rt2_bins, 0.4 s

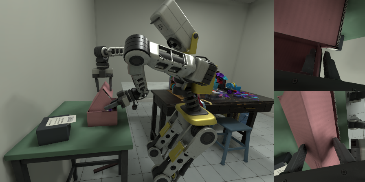R 496 16 981, -5 0 -100, -99 -11 5, 60. L 469 101 907, 90 11 -43, -13 99 -2, 19. Base. Camera 359 728 1169, -7 -96 -26, -100 6 4

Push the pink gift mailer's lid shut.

0 128 128 128 128 128 127 119 116 126 129 128 128 128 205 128 128 128
